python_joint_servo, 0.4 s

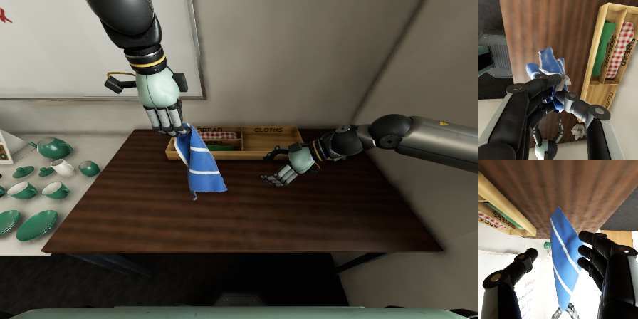R joints 107 66 -109 125 -34 18 -22, 484 -96 214, 15 76 -63, -99 7 -15, 60, tips 0 -40 145, 23 38 146, 0 38 147, -23 37 147. L joints 153 30 -119 112 -74 41 -15, 476 156 383, 17 -1 -98, 98 -1 17, 1, tips 0 5 142, 23 -4 144, 0 -13 147, -23 -5 144. Torso joints 688. Base. Head 0 46. Camera 135 -1 616, 69 0 -72, 0 -100 0
right.servo_j([1.861, 1.151, -1.895, 2.177, -0.585, 0.319, -0.384])
right.gripper.move(0.060)
right.move_thumb(0.000, -0.040, 0.145)
right.move_index(0.023, 0.038, 0.146)
right.move_middle(0.000, 0.038, 0.147)
right.move_ring(-0.023, 0.037, 0.147)
left.servo_j([2.665, 0.529, -2.083, 1.948, -1.287, 0.717, -0.261])
left.gripper.move(0.001)
left.move_thumb(0.000, 0.005, 0.142)
left.move_index(0.023, -0.004, 0.144)
left.move_middle(0.000, -0.013, 0.147)
left.move_ring(-0.023, -0.005, 0.144)
torso.move(0.688)
base.move(0.000, 0.000, 0.000)
head.move(0.000, 0.799)

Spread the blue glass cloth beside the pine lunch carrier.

right.move_thumb(0.000, -0.041, 0.145)
left.gripper.move(0.000)
left.move_thumb(0.000, -0.003, 0.138)
left.move_index(0.023, -0.003, 0.143)
left.move_middle(0.000, -0.003, 0.144)
left.move_ring(-0.023, -0.003, 0.143)
